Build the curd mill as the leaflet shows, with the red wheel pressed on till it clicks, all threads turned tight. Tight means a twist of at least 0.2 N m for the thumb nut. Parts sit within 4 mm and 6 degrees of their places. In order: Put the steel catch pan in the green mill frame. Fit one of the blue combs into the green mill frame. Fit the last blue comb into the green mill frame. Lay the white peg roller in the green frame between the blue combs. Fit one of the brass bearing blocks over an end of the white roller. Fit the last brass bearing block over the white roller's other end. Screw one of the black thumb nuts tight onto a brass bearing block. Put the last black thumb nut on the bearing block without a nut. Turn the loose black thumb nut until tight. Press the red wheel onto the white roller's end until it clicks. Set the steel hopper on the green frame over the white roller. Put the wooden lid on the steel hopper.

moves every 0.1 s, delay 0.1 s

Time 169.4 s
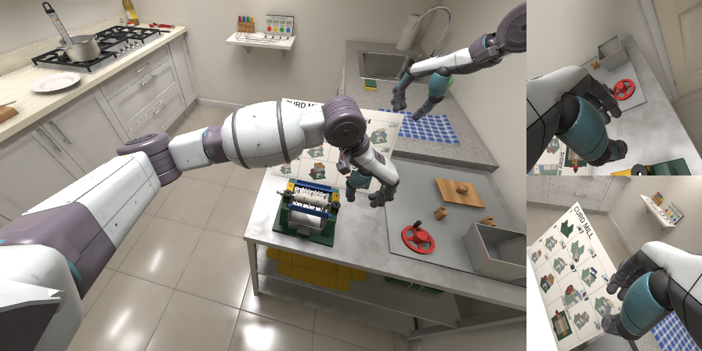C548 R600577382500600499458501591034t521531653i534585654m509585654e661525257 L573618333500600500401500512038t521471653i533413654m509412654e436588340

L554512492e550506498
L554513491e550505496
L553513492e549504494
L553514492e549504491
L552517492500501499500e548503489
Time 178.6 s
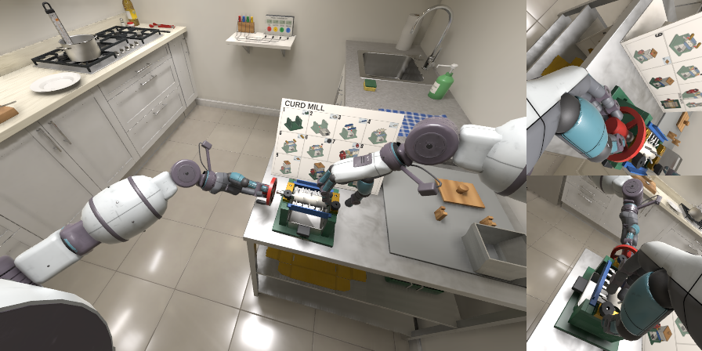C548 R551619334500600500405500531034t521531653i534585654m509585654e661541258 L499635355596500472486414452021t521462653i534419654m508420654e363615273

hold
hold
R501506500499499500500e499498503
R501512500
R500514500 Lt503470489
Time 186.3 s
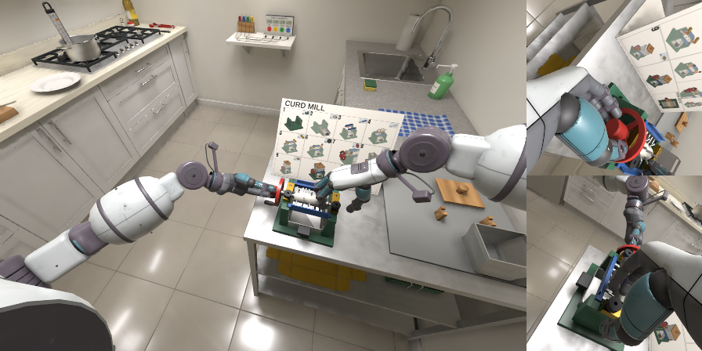C548 R551625334500600499405500530059t521519653i534598654m509600654e660542259 L505634354596500473487414451038t521471653i534413655m509413655e366617274

Rt500489500i500511500m500511500
Rt500489500i500510500m500511500
Rt500489500i500510500m500511500
Rt500489500i500510500m500511500
Rt500489500i500511500m500511500
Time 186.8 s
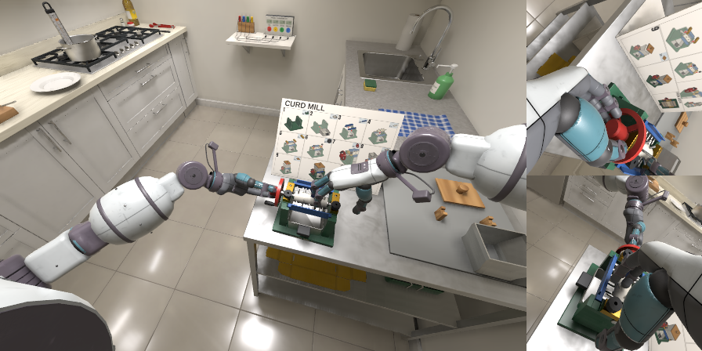C548 R551625334500600500405500530095t521501653i534615654m509618654e660542259 L505634354596500473487414451038t521471653i534413655m509413655e366617274

Rt500489500i500511500m500510500
Rt500490499i500510499m500509500
Rt501493499
hold
Ri500501500
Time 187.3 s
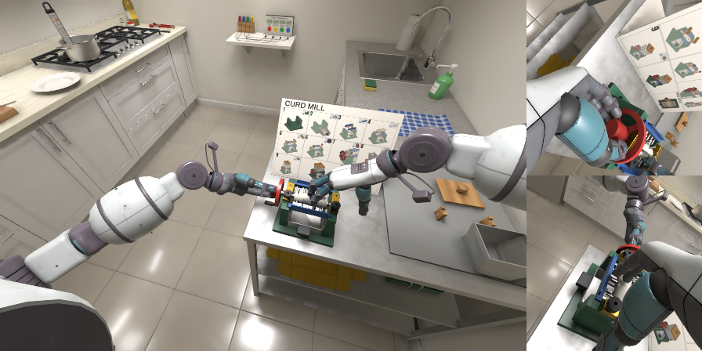C548 R551625334500600500405500530119t521487652i534629654m509630654e660542259 L505634354596500473487414451038t521471653i534413655m509413655e366617274

hold
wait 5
L499500500
R500491500 L492500502
R501480500 L481500505
R510474498500497500500 L468499508
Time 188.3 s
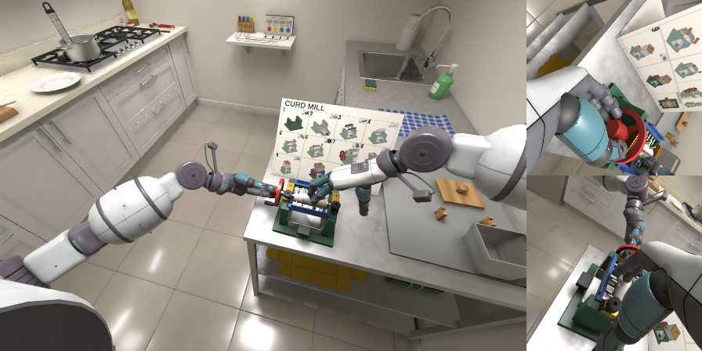C548 R551622334500600500405500530119t522487652i534630654m509630654e661541258 L502634355596500473487414451038t521471653i534413655m509413655e363616273

R522477495500493500500 L458500509
R537490493500490500500 L453500509
R547504492500488500500e509502472 L455500508
R553512491499485500500e507503475 L463500507
R554512491499484500500e506504478 L473500505
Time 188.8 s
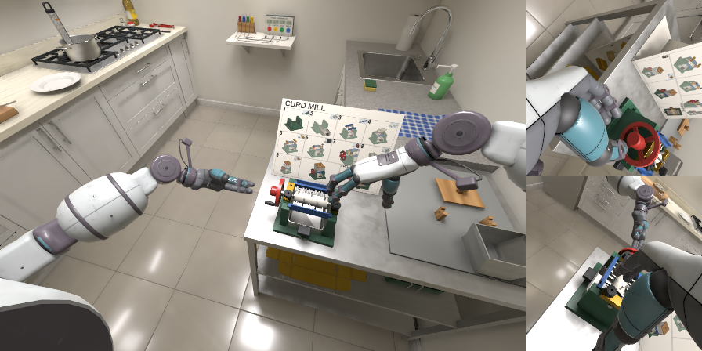C548 R569616331500600501401500514119t522487652i534630654m509631654e665541245 L480635359596500474487414451038t521471653i534413655m509413655e353607267

R552511490499483499500e504503482 L485500503
R551511490499482499500e503503487 L495501501
R549507491500481499500e502501491
R547509490499481499500e501502495
R545507491499481499500e500501498
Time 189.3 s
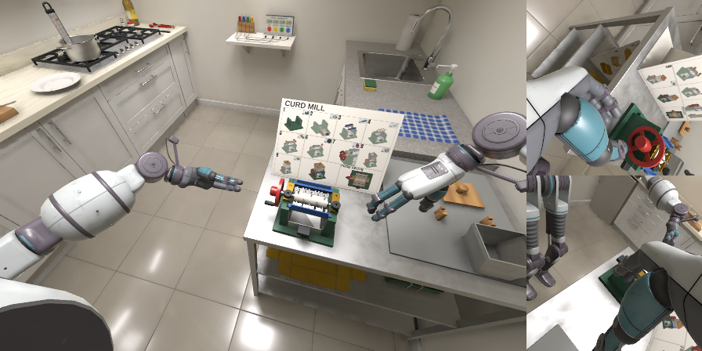C548 R596621325499600501402500481119t522487652i534630654m509631654e667542237 L474635360596500473487413452038t521471653i534413655m509413655e352606265

R544505491499481499500e500500498
R543507490499481499500e500501500
R543506491499481499500
R543505491499481499500
R542505491500481498500
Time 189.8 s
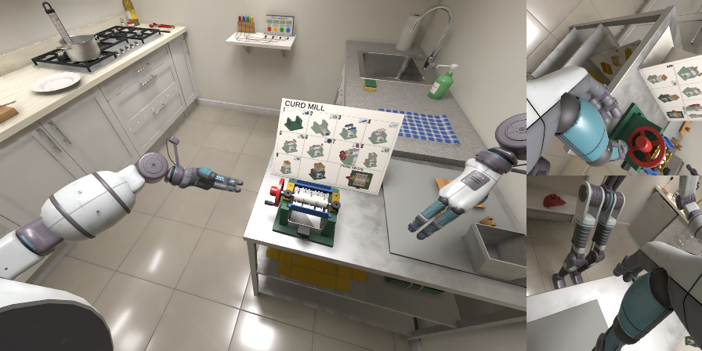C548 R617624321499600500413499451119t522487652i534630654m509631654e667543236 L474635360596500473487414451038t521471653i534413655m509413655e352606266

R542505491500481498500
R542505490499481499500e500498501
R542505490499482499500e500497501
R542505491500482498500e500499500
R543505491500481498500e500500499
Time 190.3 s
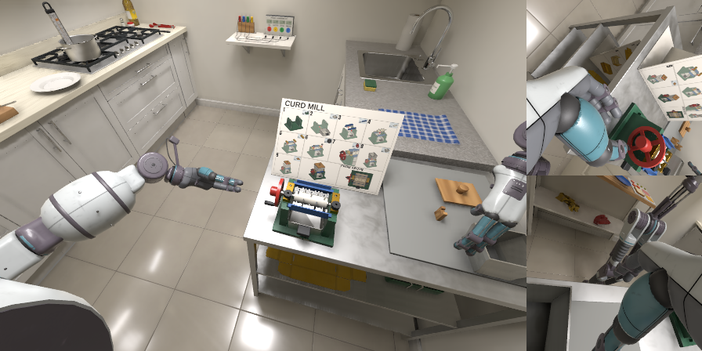C548 R642626315499600501438500422119t522487652i534630654m509631654e668542235 L474634360596500473487414451038t521471653i534413655m509413655e352606266

R543506491499481499500
R541508491499481499500
R539508491500482498500
R530510493500486498500
R520512495500491499500
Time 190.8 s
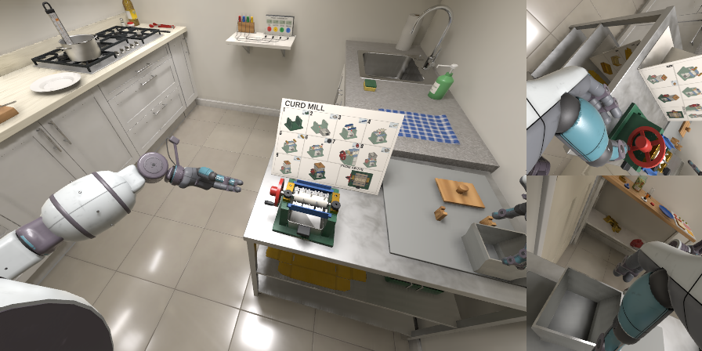C548 R663630311499600501467500406119t522487652i534630654m509631654e668543234 L474635360596500473487414451038t521471653i534413655m509413655e352606266

R510510498
hold
hold
hold
R501506499500499499500
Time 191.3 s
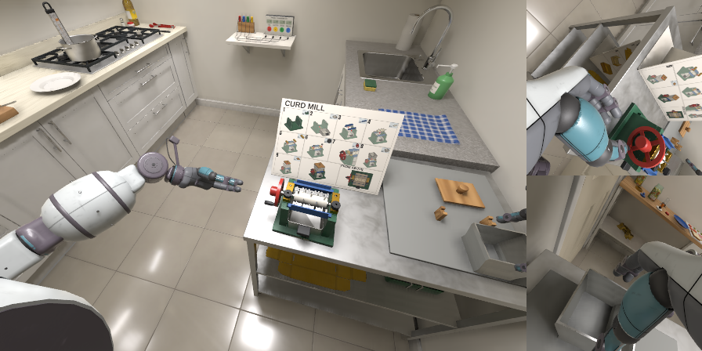C548 R667633310499600500472500404119t522487652i534630654m509631654e668544234 L474634360596500473487414451038t521471653i534413655m509413655e352606266

R502511498
R502513498
R501511500
R500507500e500498504
hold
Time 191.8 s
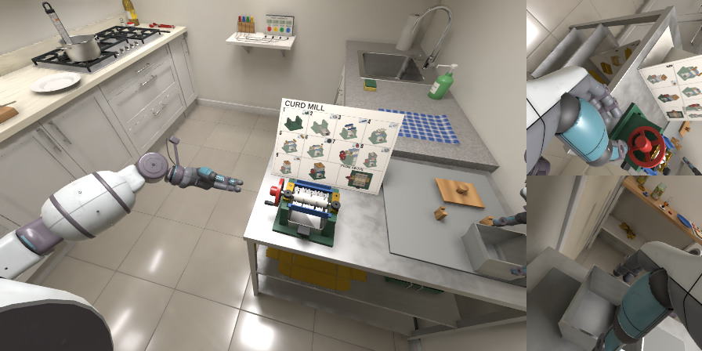C548 R667638310500600500473500404119t522487652i534630654m509631654e667545235 L474634360596500473487414451038t521471653i534413655m509413655e352606266

hold
hold
hold
hold
Rt500503501i500494501m500496500
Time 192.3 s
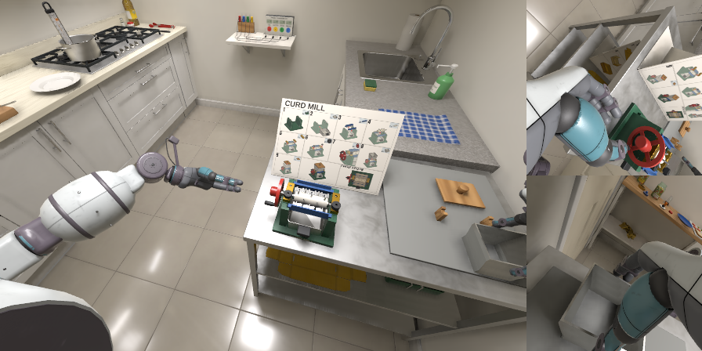C548 R667638309500600500473500404119t522487652i534630654m509631654e667544235 L474634360596500473487414451038t521471653i534413655m509413655e352606266

Rt500506501i500491501m500493500
Rt499509501i500489500m500490500
Rt499510500i500499500m500490500
Rt499500500i500503500m500489500
Rt500507502i499495501m500498500
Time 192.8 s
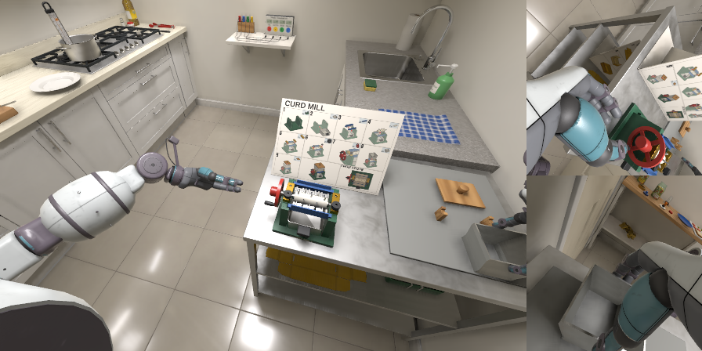C548 R667638309500600500473500404109t521493652i534623654m509622654e667544235 L474634360596500473487414451038t521471653i534413655m509413655e352606265

Rt501520503i499488501m500493500
Rt501533503i499483501m500489500
R499494500t501533502m500486500
R499482500i499484502
R490472503499503500500
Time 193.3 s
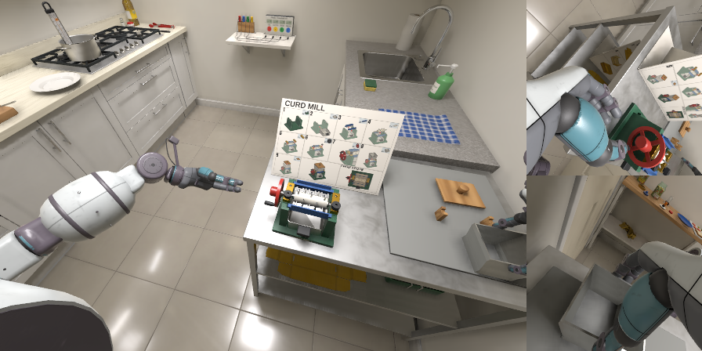C548 R667636309500600500473500404106t522494653i534620654m509621654e668543234 L474634360596500473487414451038t521471653i534413655m509413655e352606265

R474467507499509500500
R460468511500513500500i499483502m499485500
R454472513500516500500
R451475513499517500500e498494509
R451476513499517501500e498493509
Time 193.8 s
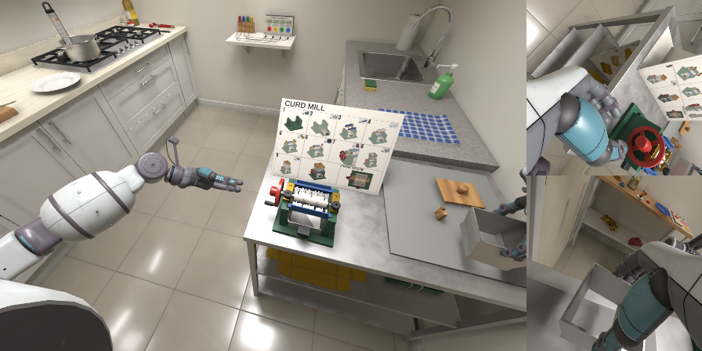C548 R650621314501600500453501411106t522495653i534621654m509621654e668541235 L474634360596500473487414451038t521471653i534413655m509413655e352606265

R450475514500517501500e499494507
R450478513500517501500e499497507
R450477514500517502500e499496507
R449476514501518502500e498494508
R448480513500518501500e498496509
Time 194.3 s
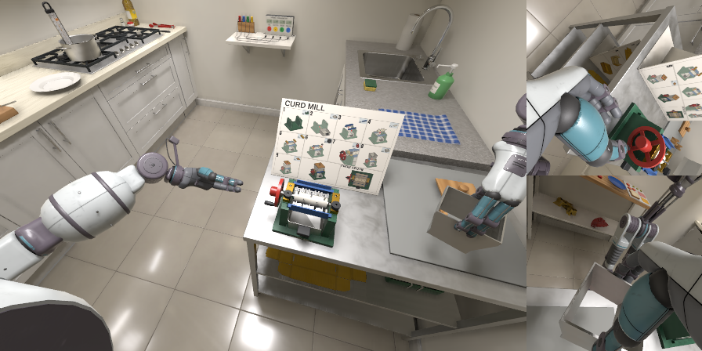C548 R623608321501600499428501430106t522495653i533621654m509621654e667538240 L474634360596500473487414451038t521471653i534413655m509413655e352606266

R448480514500518501500e498496509
R448482514500518502500e497496511
R447484514500518502500e497496512
R447485514501518501500e496495513
R446487515501518501500t500530502m500485500e496496515
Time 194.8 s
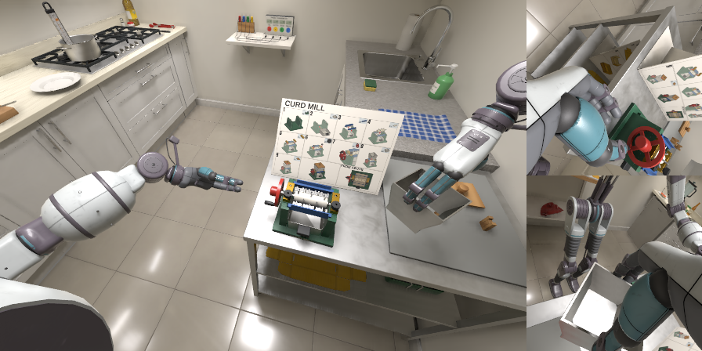C548 R595599329501600499409500458106t522495653i533621654m509621654e665536247 L474634360596500473487414451038t521471653i534413655m509413655e352606266

R446487515501519501500e495495516
R446491514500519501500e494495519
R446491515501519501500e493494520
R445493515501519502500e491493522
R445495515501519502500e489492525
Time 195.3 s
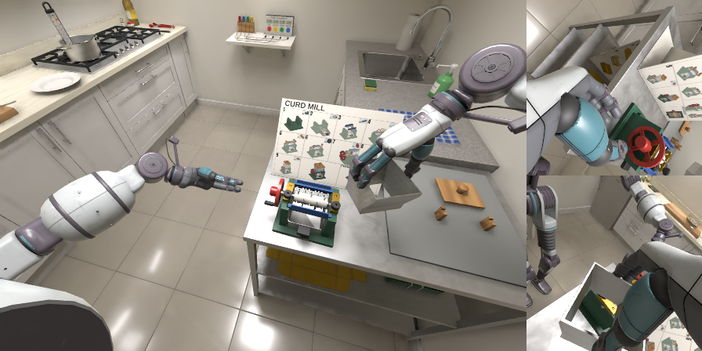C548 R567594336501600498400501492106t522495653i534621654m509621654e661532258 L474634360596500473487414451038t521471653i534413655m509413655e352606265

R445496514501519501500e487491527
R446502514501518501500e485492530
R449507514502517501500e483491531
R461515510501513501500e486496525
R479521505501507501500e492503514
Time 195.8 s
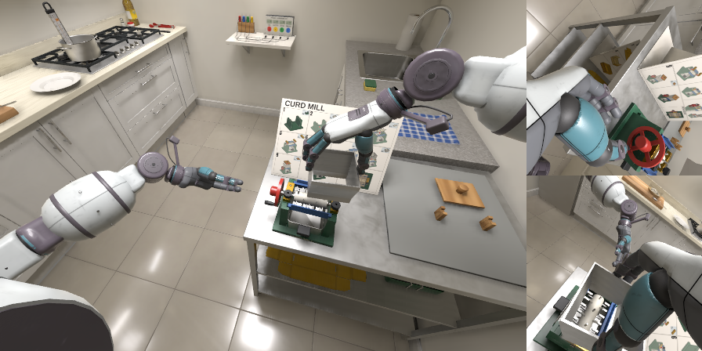C548 R539596344501600498403501525106t521495653i534621654m509621654e652528275 L474635360596500473487414452038t521471653i534413655m509413655e352606266

R494518501e498506505
R500509499
hold
hold
R499500500
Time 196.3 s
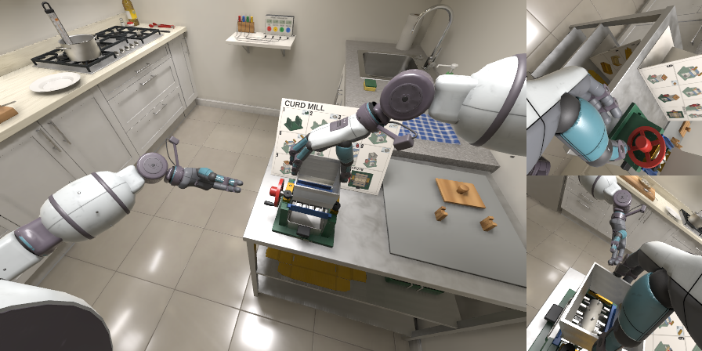C548 R535601344500600499404500528106t521495653i534621654m509621654e651529275 L474634360596500473487414451038t521471653i534413655m509413655e351606266

hold
hold
R499501500501501500500
R498503500502501499500
R498504500
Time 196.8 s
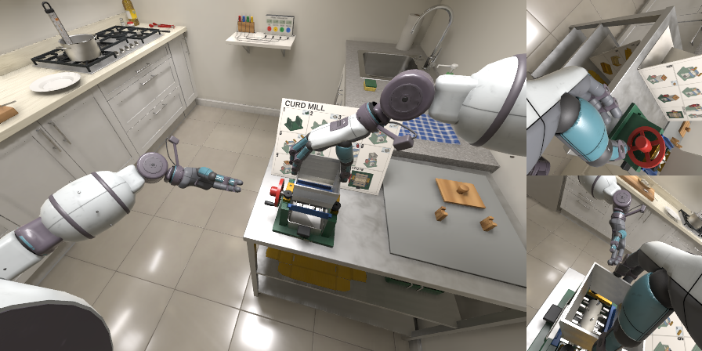C548 R535602344500600500404500529106t521495653i534621654m509621654e652529275 L474634360596500473487414451038t521471653i534413655m509413655e352606265

R499504501501500500500
R500504501
R500504500
R500504500
R500504500
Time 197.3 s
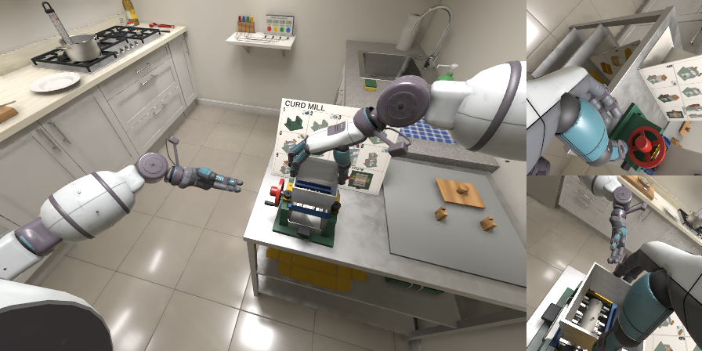C548 R535605345501600501404500529106t521495653i534621654m509621654e651530276 L474634360596500473487414451038t521471653i534413655m509413655e352606265

R500504500
R500505499
R500505499
R500504500
R500504500
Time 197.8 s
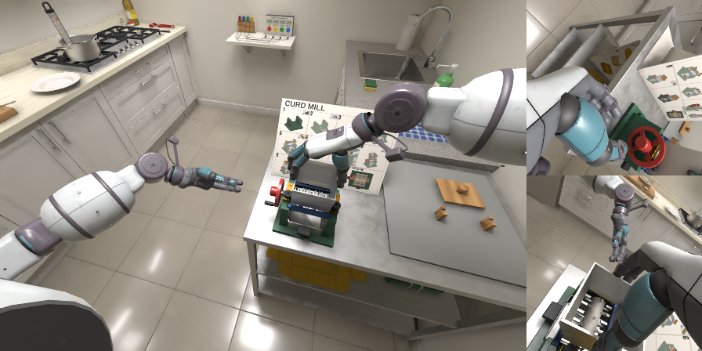C548 R535608345501600501404500529106t521495653i534621654m509621654e651532276 L474634360596500473487414451038t521471653i534413655m509413655e352606265

R500504500
R500504500
R500503500
R500502500
hold
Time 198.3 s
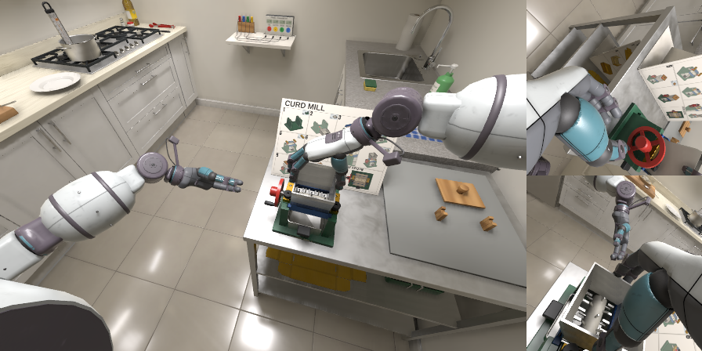C548 R535610345501600501404500529106t521495653i534621654m509621654e651533277 L474634360596500473487414451038t521471653i534413655m509413655e352606266

hold
R500499500
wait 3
R500500500t500518502i500489501m500491500
R500501500t500503500i500498500m500498500
R500502499t500499500i500501500m500501500
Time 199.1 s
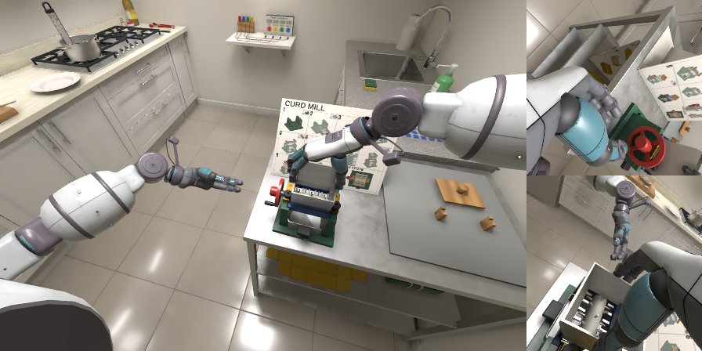C548 R535610345501600501404500529107t521493653i534621654m509622654e651533277 L474634360596500473487414451038t521471653i534413655m509413655e352606266

hold
Rt500500501i500501500m500501500
Ri500501500m500501500
Rt500498500i500504500m500504500
Rt501495498i499505500m500508500
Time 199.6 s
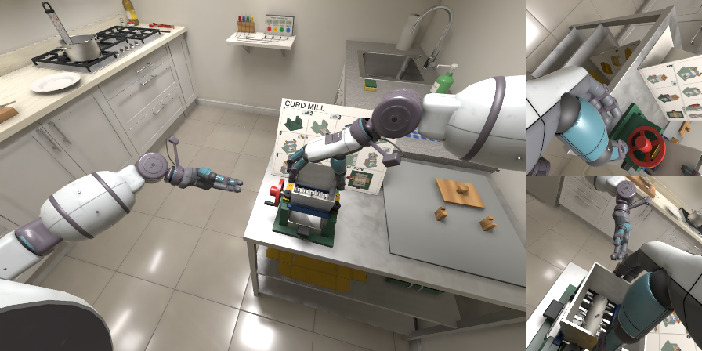C548 R535610345501600501404500529114t521490653i534625654m509625654e651533277 L474634360596500473487414451038t521471653i534413655m509413655e352606265

Rt501495498i500504500
Rt500498499i500503500m500503500
hold
hold
hold
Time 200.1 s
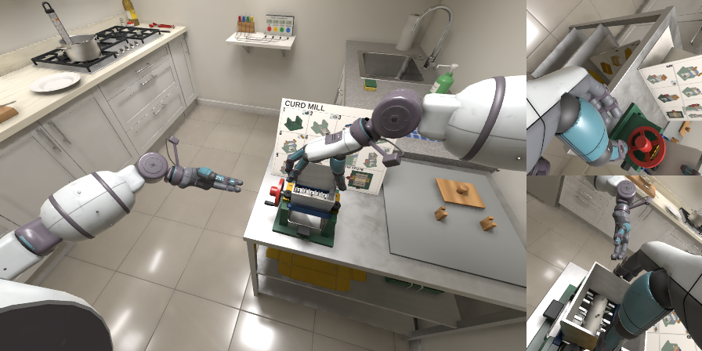C548 R535610345501600501404500529119t521486651i534628654m509631654e651533277 L474634360596500473487414451038t521471653i534413655m509413655e352606265

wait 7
R500498500
R500492500
R500488500
R500487500
R500490500
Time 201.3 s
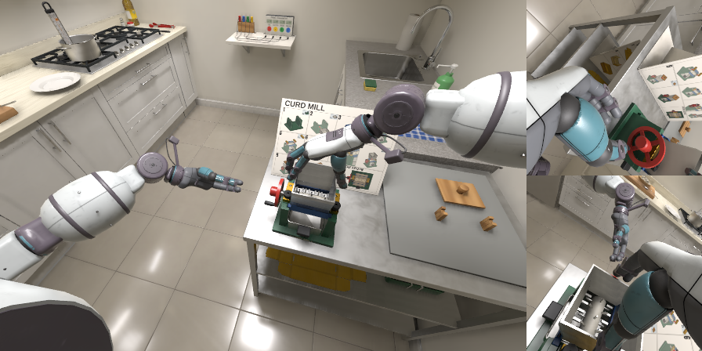C548 R535607345500600501404500529119t521486651i534628654m509631654e652532276 L474634360596500473487414451038t521471653i534413655m509413655e352606266

hold
R500499501
hold
hold
R501487500t500506502i500497500m500497500
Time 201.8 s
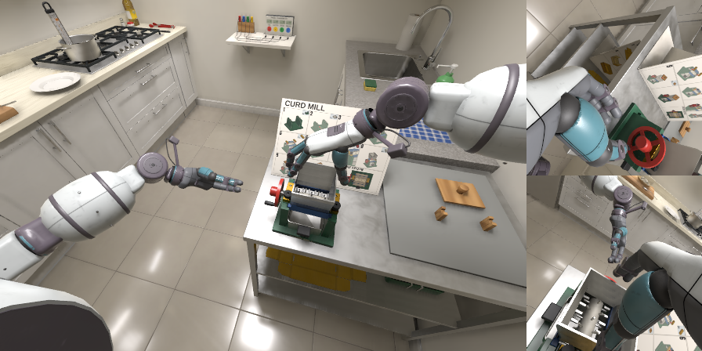C548 R535605345501600501404500529119t521486651i534628654m509631654e652531276 L474634360596500473487414451038t521471653i534413655m509413655e352606265

R502474500500502500500t500510502i500494500m500493500e502487495
R508463503500506500500t500512501i500492500m500490500e504481489
R515461505500510500500t500511500i500492499m500490500e507482484
R523473508500514500500i500492499m500490500e509487480
R529493510500517500500i500491499m500490500
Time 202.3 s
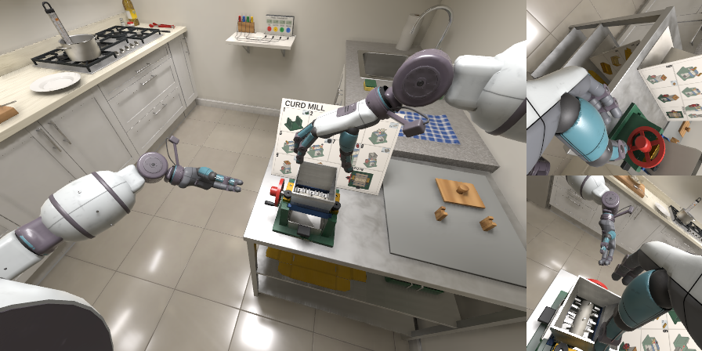C548 R540589347501600502408500540095t521502656i533616655m509619654e655524269 L474634360596500473487414451038t521471653i534413655m509413655e352606266

R531503512500519500500t500501498i500490500m500489500
R530508512500520500500t500505499i500490500m500489500
R529509511500520500500t500508500i500490500m500489500
R529509510500519500500t500510500i500490500m500489500
R530508511501519500500t500511500i500489500m500489500
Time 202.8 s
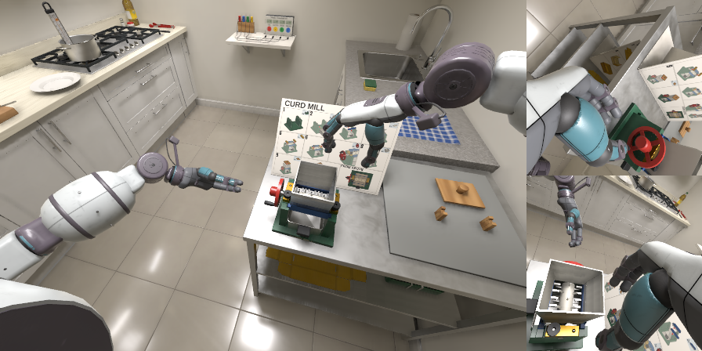C548 R556591352500600500428500570071t521509653i533600654m509601654e660526259 L474634360596500473487414451038t521471653i534413655m509413655e352606265

R530509511501519499500t500511500i500495500m500490500e506501486
R531510511500519499500t500511500i500496500m500495500e505501488
R532511511500519500500t500501500i500499500m500499500e505504487
R535511510501519500500t501508499i500493499m500495499e505506486
R537513509500519499500t500501500i500498500m500499500e505506487
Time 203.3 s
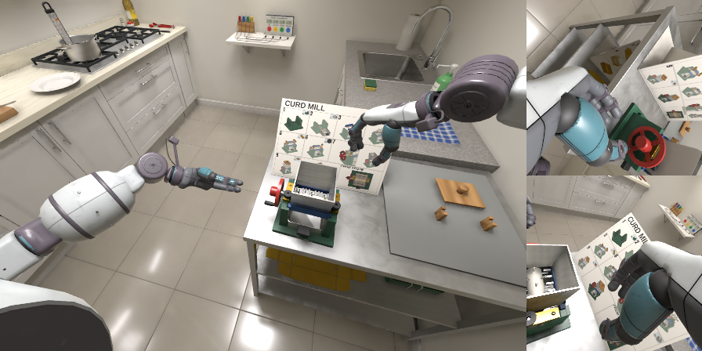C548 R573596359500600501457499590049t521522653i533592654m509591654e663528251 L474634360596500473487414451038t521471653i534413655m509413655e352606266

R540515508500520499500t500504500i500499500e505507487
R541514508501520500500t500506500i500498500m500497500e504507487
R544516508500519500500t501516497i500492499m499492498
R546518507500519499500t500500501i500501500m500501500
R550519506500519499500m500504501
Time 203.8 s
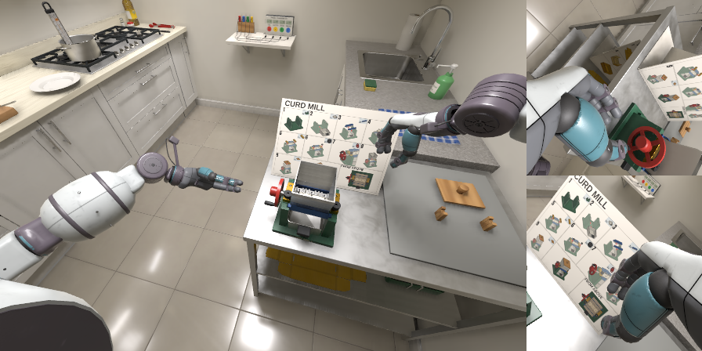C548 R595604363499600500493500600029t522535651i533584654m509584653e665532244 L474634360596500473487414451038t521471653i534413655m509413655e352606265

R551520505500519499500e503506488
R552521504500518499500t500497500e502505490
R552521504500517499500e502506491
R552523504500517499500e502507493
R552521504500517499500e502506495
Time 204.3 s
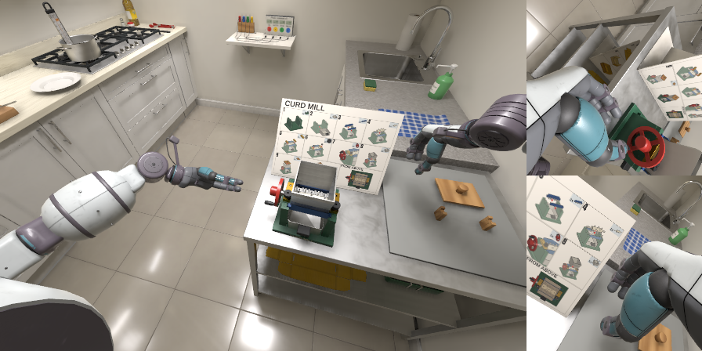C548 R620615366500600500524500597042t521527653i533589654m509589654e667535240 L474635360596500473487414451038t521471653i534413655m509413655e352606266

R552520504500517499500e501505497
R551522503500517499500e500506500
R551520503501517499500e500505501
R552522503500517499500e499505505
R552523503500517500500e498506508
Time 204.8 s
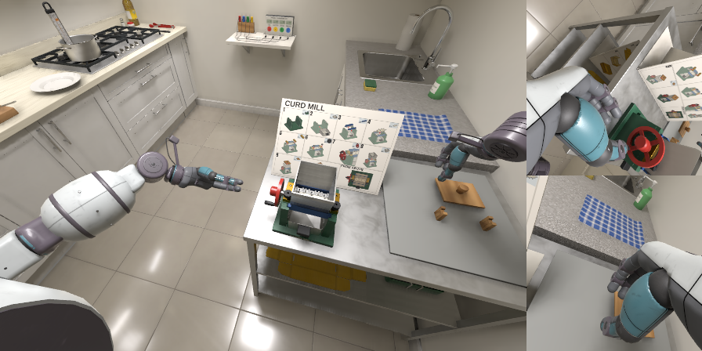C548 R649626368500600500553500585042t521527653i533589654m509589654e667538239 L474634360596500473487414451038t521471653i534413655m509413655e352606266

R551520505501517500500e498505509
R549524504500516499500e497506513
R545524503500515499500e496507516
R533518503500511499500
R519518502500506499500
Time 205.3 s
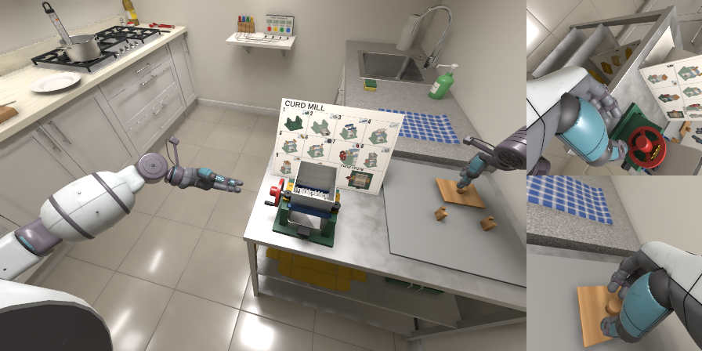C548 R678639369499600500578501562042t521527653i533589654m509589654e665542245 L474634360596500473487414451038t521471653i534413655m509413655e352606266

R508512501
R502503500500501499500
hold
hold
hold
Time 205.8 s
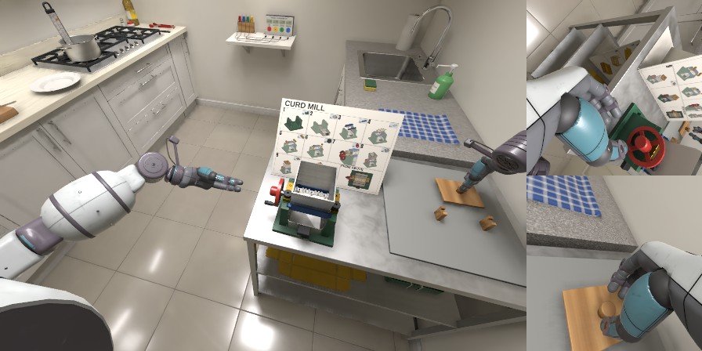C548 R681643370500600500580500560042t521527653i533589654m509589654e665543247 L474634360596500473487414451038t521471653i534413655m509413655e352606266

hold
R500500501
hold
hold
hold
R500506500501500500500
